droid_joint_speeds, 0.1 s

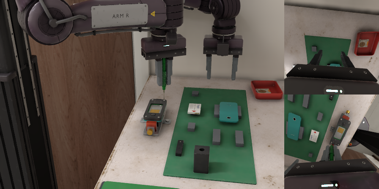R joints 7 -5 -41 81 -67 -89 -9, 317 73 101, 0 0 -100, -89 -45 0, 13. L joints 10 8 -1 74 -54 -80 -37, 470 216 65, 0 0 -100, 100 1 0, 62. Torso joints 889. Base. Camera 465 -847 496, -20 88 -42, 98 21 -4

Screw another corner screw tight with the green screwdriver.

[0.03, 0.00, -0.02, -0.02, -0.08, 0.02, -2.18, 1.00, 0.00, 0.00, 0.00, 0.00, 0.00, 0.00, 0.00, 0.44, 0.001, 0.000, 0.000, 0.00]
